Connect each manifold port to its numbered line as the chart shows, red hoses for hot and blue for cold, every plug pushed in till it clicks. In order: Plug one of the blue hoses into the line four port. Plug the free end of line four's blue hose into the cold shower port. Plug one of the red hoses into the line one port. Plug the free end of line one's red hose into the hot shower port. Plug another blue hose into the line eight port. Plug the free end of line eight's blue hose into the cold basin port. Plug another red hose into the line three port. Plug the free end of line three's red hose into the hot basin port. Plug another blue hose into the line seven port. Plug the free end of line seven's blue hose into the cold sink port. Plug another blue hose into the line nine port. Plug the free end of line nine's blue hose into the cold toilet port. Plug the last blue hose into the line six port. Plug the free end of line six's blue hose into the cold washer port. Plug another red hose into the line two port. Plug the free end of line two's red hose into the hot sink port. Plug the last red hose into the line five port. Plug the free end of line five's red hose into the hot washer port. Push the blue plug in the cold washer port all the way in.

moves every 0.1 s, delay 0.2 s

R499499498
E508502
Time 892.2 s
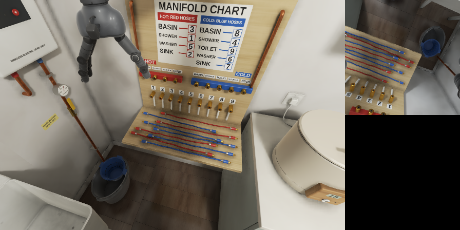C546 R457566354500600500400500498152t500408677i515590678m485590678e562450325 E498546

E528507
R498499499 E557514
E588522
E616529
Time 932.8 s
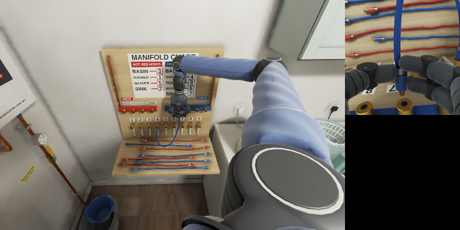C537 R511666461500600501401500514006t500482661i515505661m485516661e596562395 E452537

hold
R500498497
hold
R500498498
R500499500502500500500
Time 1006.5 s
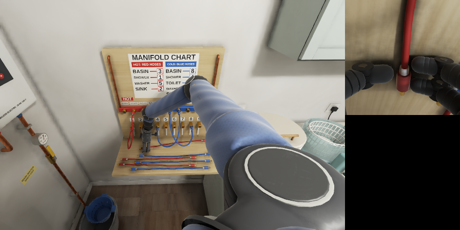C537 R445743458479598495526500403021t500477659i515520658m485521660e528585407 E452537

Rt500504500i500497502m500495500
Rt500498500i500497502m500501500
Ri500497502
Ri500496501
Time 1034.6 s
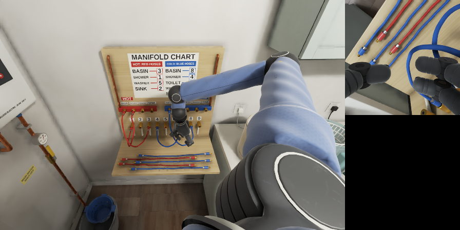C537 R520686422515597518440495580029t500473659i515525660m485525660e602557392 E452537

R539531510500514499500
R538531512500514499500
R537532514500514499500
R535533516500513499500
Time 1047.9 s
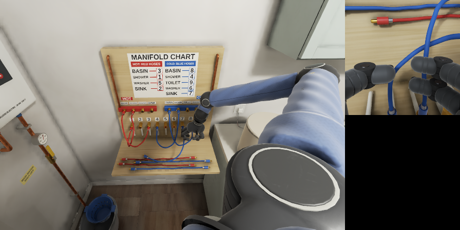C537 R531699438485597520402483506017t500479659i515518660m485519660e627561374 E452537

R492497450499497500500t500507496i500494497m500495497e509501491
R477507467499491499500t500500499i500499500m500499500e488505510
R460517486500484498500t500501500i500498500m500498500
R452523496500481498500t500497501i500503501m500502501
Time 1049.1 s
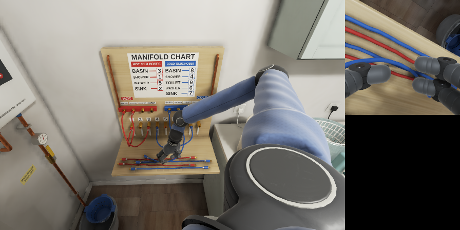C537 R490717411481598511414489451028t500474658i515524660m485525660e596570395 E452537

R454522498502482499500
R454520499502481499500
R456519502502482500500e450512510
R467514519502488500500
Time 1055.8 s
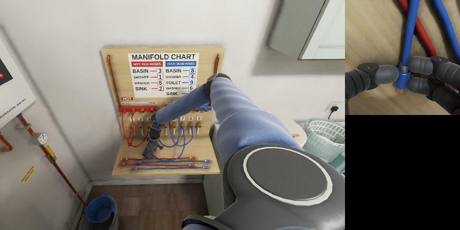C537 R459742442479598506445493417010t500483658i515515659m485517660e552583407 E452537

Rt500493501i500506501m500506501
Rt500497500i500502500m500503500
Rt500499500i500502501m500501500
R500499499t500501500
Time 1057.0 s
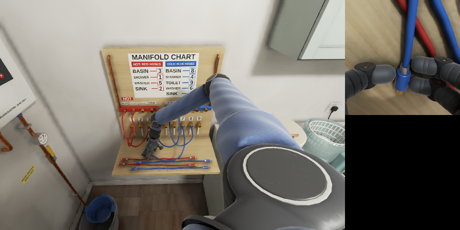C537 R458743442479598505445493417016t500481658i515519659m485518660e551583407 E452537

Ri500496501
hold
Ri500496501
hold
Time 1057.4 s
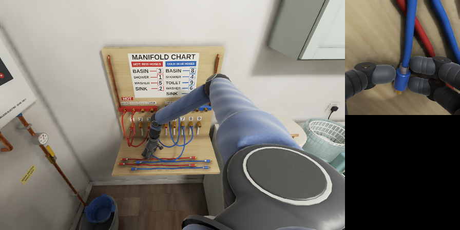C537 R458743442479598505445493417016t500480658i515518659m485518660e551583407 E452537

Rt500503499i500499500m500498499
Rt500508496i500495498m500493497
Rt500513493i500491496m500489495
Rt500513494i500489496m500489495
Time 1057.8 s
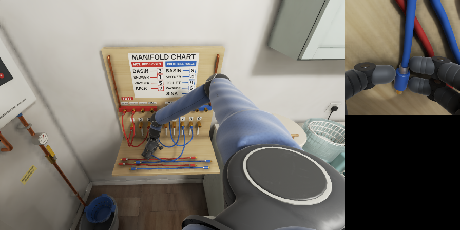C537 R458743442479598505445493417015t500481658i515517659m485518660e551583407 E452537

hold
R502498500t500511494
R502494500t500511494i500489496m500489495
R502486500t500512494i500489496
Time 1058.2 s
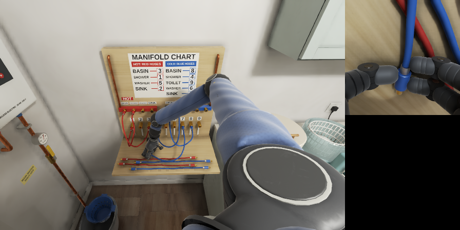C537 R458743442479598505445493417010t500484657i515517658m485516659e551583407 E452537

R501480497t500511494i500490496
R501485483t500508496i500492497m500492497
R501494467
R501498454m500491496e507500499
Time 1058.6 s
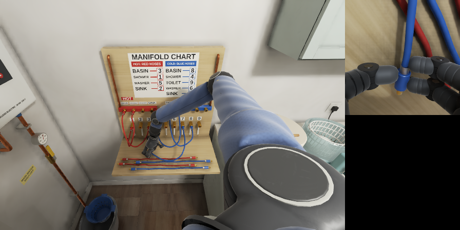C537 R459737441479598506445493417010t500484657i515516659m485516660e555581406 E452537

R502498448
R506494448500501500500
R514490453499503500500
R525479468499505500500t500510494i500491496m500490495
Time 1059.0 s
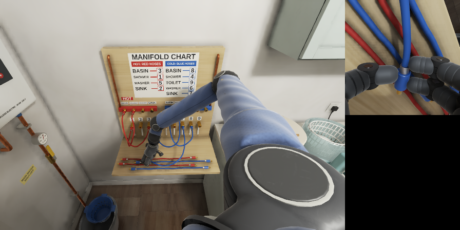C537 R460736421479598507445494417010t500483658i515516659m485516660e559579406 E452537

R537470484500507500500t500512494i500489496m500489495e540483492
R542465492500508500500t500513493i500488495m500488494
R542465494500509499500
R542465495500509499500m500488494
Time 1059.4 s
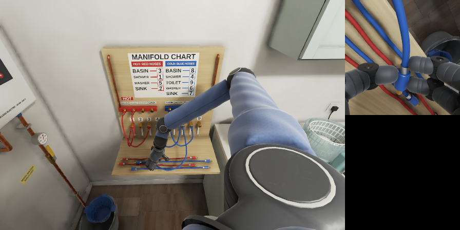C537 R472726409480598509437494422010t500484658i515516660m485516660e574575403 E452537

R541465496500509499500
R541465497499509499500
R542466499499509498500
R542465503500509498500
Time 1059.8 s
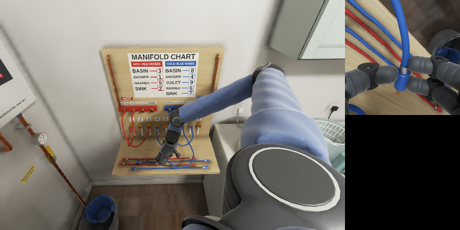C537 R491711407482598512427495432010t500484658i515515660m485516660e596568395 E452537

R542466505500510499500
R542466508500510499500
R542466511500509498500
R540467515500510498500
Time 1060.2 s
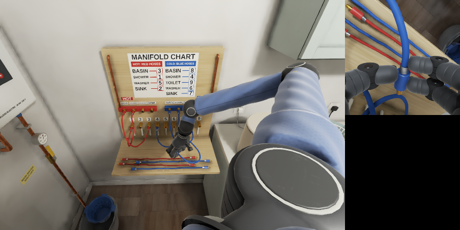C537 R509696409485598515418496443010t500484658i515515660m485516660e616563383 E452537

R539468518500510498500
R539469520499510498500e526502474
R539469523499510498500
R539468527500511498500
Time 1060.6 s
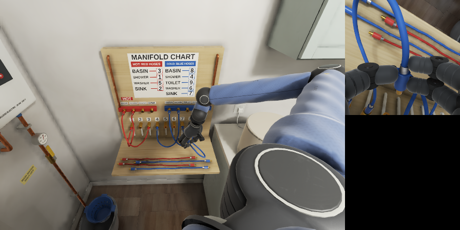C537 R527682416488598517410497456010t500484658i515515660m485516660e632561370 E452537

R538470528500511498500
R535471528500510498500
R535471530500510498500e508501491
R535472532500510498500e505503494
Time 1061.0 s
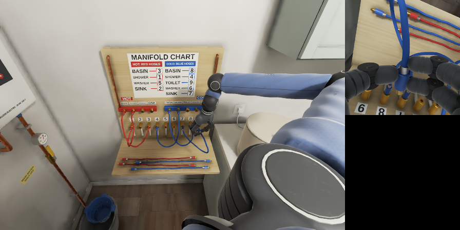C537 R544669429492598518405498470010t500484658i515515660m485516660e640561360 E452537

R532476533500509498500e500501500
R522491539500506499500e491498511
R511506545500503499500e482498521
R503513543
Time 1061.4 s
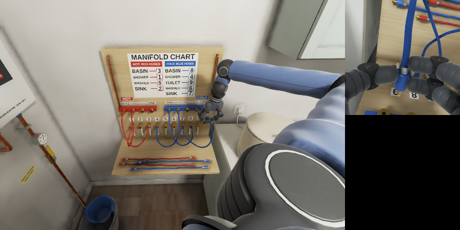C537 R558659443496598518401499484010t500484658i515515660m485516660e643562357 E452537

R499514536501501499500
R499511524
R499506515
R500502506
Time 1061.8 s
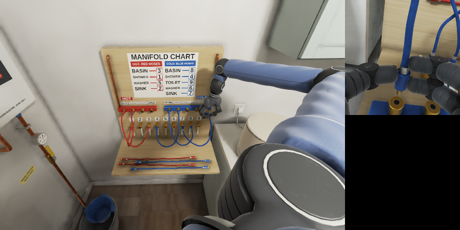C537 R560665460497599517401499486010t500484658i515515660m485516660e635561365 E452537

R500499500t500512494i500490495m500489495
Rt500511494m500490495
Rt500509495i500492496m500491496
hold
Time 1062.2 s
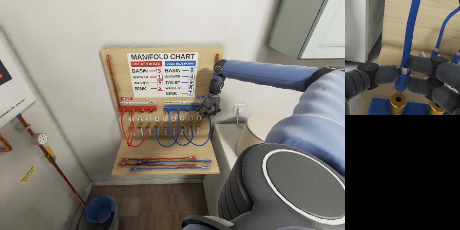C537 R560667464497598518401500486010t500484658i515515660m485516660e633560368 E452537

hold
R498498502501502500500
R497498505501503500500
R498498507
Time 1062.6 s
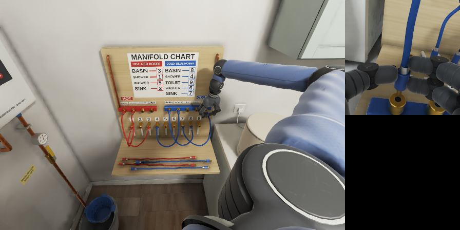C537 R560667464497598518401500486010t500483658i515515660m485516660e633560368 E452537

R499498506
R499498504
R500497503
R500497501
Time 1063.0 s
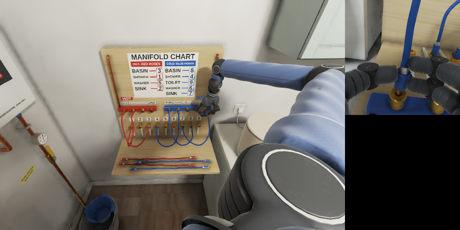C537 R559667467498598518401500488010t500483658i515515660m485516660e631560370 E452537

Rt500511494i500490495m500490495
Rt500512493m500489494
Rt500514492i500488494m500488494
hold
R499498502
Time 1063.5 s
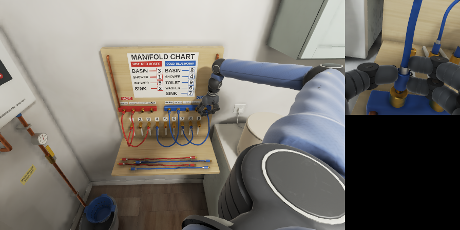C537 R560667468498598519401500488010t500483658i515516660m485516660e630560371 E452537

R499498504
R499498505
R499498505
R499498506
R499498507
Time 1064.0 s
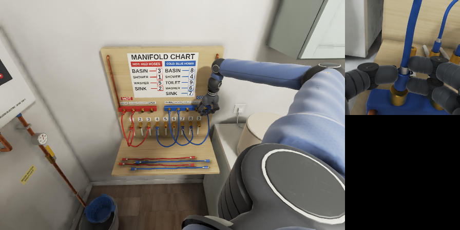C537 R559667470498598518401500488010t500483658i515515660m485516660e629560372 E452537

R499498508
R499498508
R499498510
R500498499
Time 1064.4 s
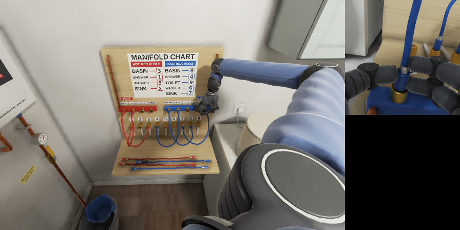C537 R560667472498598518401500488010t500484658i515515660m485516660e628560373 E452537

hold
R500499497
hold
hold
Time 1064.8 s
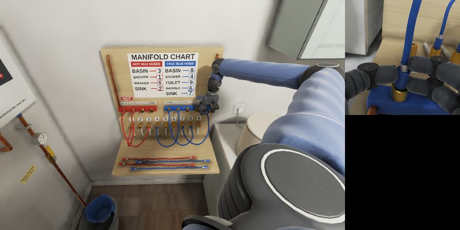C537 R560667472498598519401500488010t500483658i515516660m485515660e628560373 E452537

hold
R499498498t500513492i500489494
Rt500507496i500495497m500495497
Rt500496499i500504499m500504499
Rt500491501i500509500m500509500
Rt500490501i500509500m500510501
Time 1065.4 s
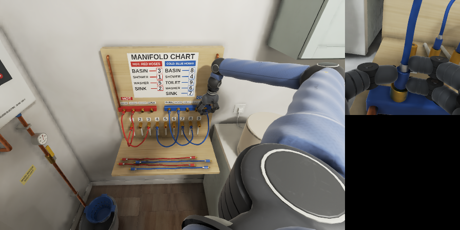C537 R559667471498598519401500488010t500483658i515516660m485515660e628560372 E452537

Rm500507501
R500498498t500497500
Rt500500499
Rt500501500
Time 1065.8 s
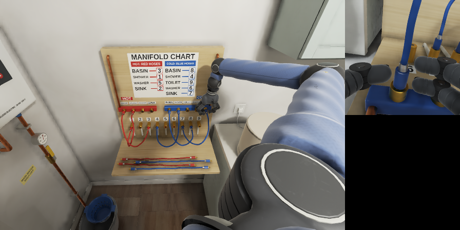C537 R559667471498598519401500488029t500473659i515525660m485525660e628560372 E452537

hold
Rm500499500
R500498497i500499500
R500496495
R500491490
R500487485500502500500
R499487477501507500500
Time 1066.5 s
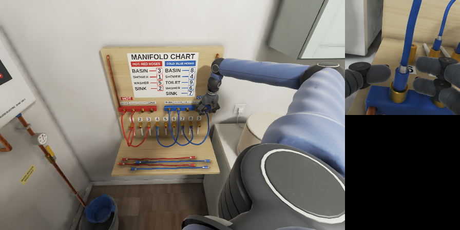C537 R559666471498598519401500488029t500474659i515525660m485525660e629560372 E452537

R497490470502512501500
R498494463502516502500
R499500458501518502500
R501507457501518501500
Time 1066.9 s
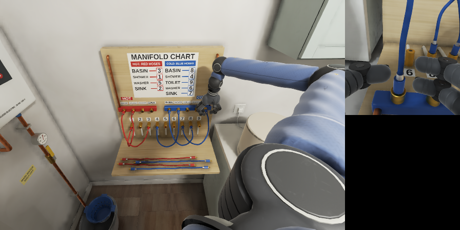C537 R559662462499598521400500499029t500474659i515525660m485525660e634560367 E452537

R502512458502518501500e512505485
R503517459502518501500
R504520461502518502500
R504524463501518501500
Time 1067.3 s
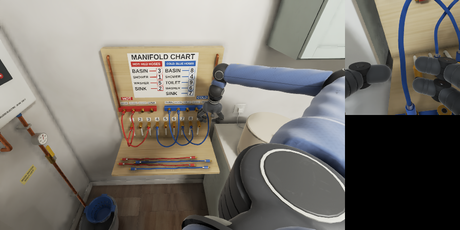C537 R559665444504597524404497526029t500474659i515525660m485525660e641561360 E452537

R504526465501518501500
R504529468502518500500
R505530471502518500500
R504531474501518500500e493503508
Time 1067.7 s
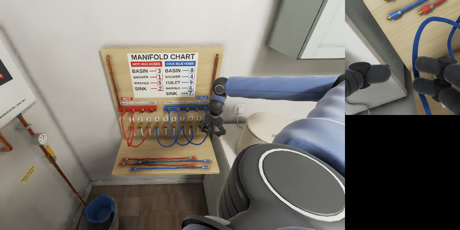C537 R561676428509596525415494552029t500474659i515525660m485525660e643561357 E452537

R503532476501518500500
R502533481502518500500
R501534484501518499500
R500533487501518499500
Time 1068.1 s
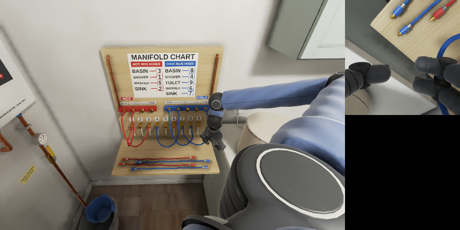C537 R563691417517596524433493574029t500474659i515525660m485525660e640561361 E452537

R499533490501518499500
R499533493500518499500
R497533496500518499500
R497534499500518499500
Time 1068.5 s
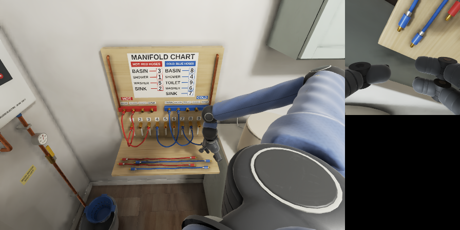C537 R563707411525595520456492590029t500474659i515525660m485525660e629562372 E452537

R496534502500518499500
R495534504500518499500
R495530509500516499500
R496521521500511500500
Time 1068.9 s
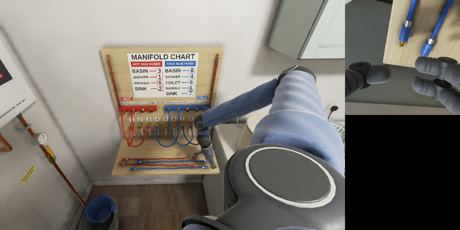C537 R562723411531594512483493598029t500474659i515525660m485525660e613567385 E452537

R497511528500507500500
R499503525
R499499517
hold
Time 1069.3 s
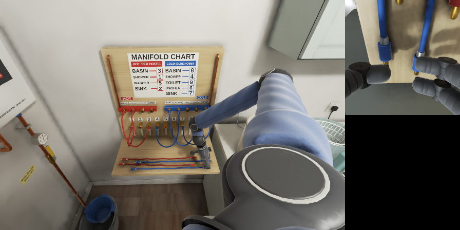C537 R561734419534594506502493600028t500474659i515525660m485525660e602572391 E452537

R500498501
hold
R500498499
hold
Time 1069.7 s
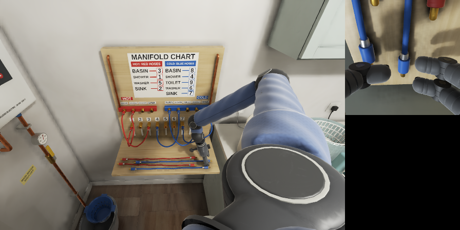C537 R561734424534594506502493600028t500474659i515525660m485525660e600572392 E452537

R500498500t500504498i500497499m500497499
R500501501t500503500i500497500m500497500
R499507501t500504499i500496499m500496499
R499511500t500499501i500500501m500500501
R499510500t500501500i500498500m500498500
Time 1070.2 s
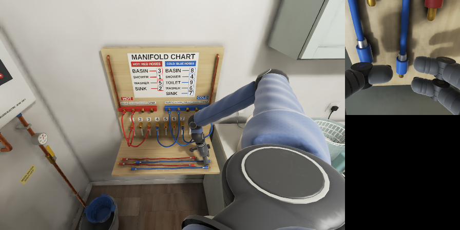C537 R561735425534594506502493600023t500477658i515522660m485522660e600573392 E452537

R500507501t500499501i500500501m500500501
R501506502t500500501
R501507504
R501507505t500498502
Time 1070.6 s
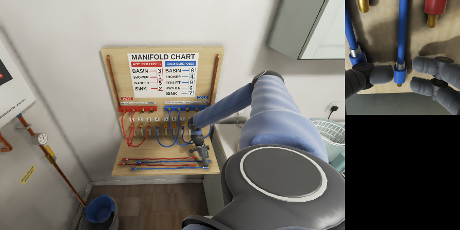C537 R560739426534594505502494600021t500478657i515521660m485521660e597575394 E452537

R501506505
R501504504502499499500
R500501503t500501500i500500501m500498499
Rt500505500i500498503m500495500
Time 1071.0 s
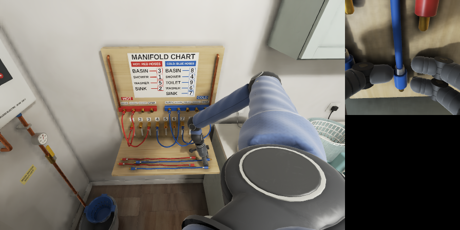C537 R561742429534594505502494600021t500477659i515519658m485521660e595576394 E452537

Rm500495500
Rt500505500i500498502m500495500
Rt500499500i500497502m500500499
Rm500500499
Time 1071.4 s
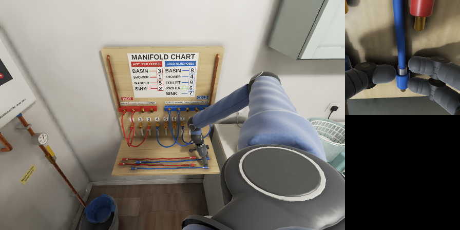C537 R561742430534594506502493600014t500481659i515516658m485518661e595576395 E452537

Ri500497502
Ri500497502
hold
Ri500497502
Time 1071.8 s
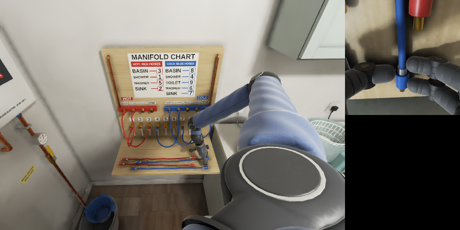C537 R561742430534594506502493600014t500479659i515513658m485517660e595576395 E452537

Ri500497502
hold
Ri500497502
Rt500502499i500502502
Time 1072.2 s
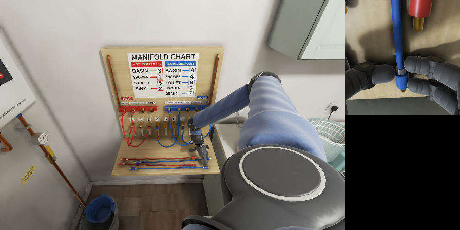C537 R561742430534594506502493600013t500479659i515511658m485517660e595576395 E452537

Rt500508496i500498499m500496498
Rt500513493i500494497m500491496
R500501498t500515492i500491496m500488494
hold
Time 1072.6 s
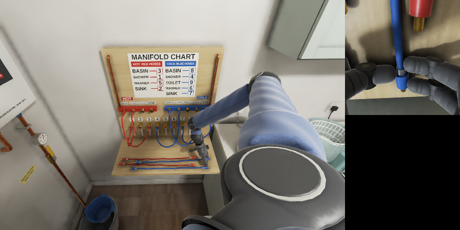C537 R561742430534594506502493600010t500482658i515511658m485517660e595576395 E452537

hold
R500497497i500490497
R500493497
R500485498t500512493i500491497m500489495
